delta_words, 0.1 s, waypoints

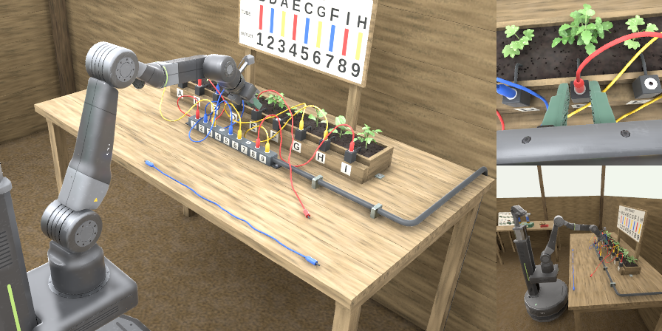R 47 755 1717, 48 72 50, 72 0 -69, 24. Base. Camera 866, 2 50 87, 100 -4 0

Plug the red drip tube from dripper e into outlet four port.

R left 17 up 27 near 23 cw 1 B500500500
